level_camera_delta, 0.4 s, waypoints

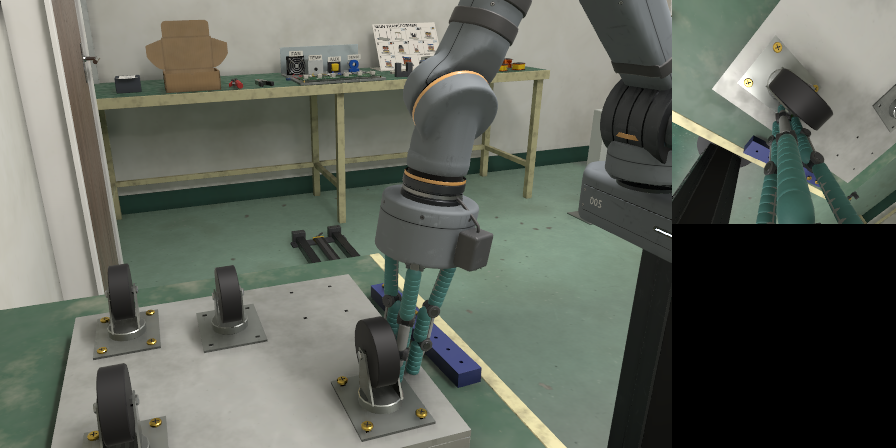R 64 388 569, -15 99 -4, -96 -16 -25, 20. Base. Camera 1215, -1 36 93, 100 2 0

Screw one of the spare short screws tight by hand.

R495500507500413500501 B500500500
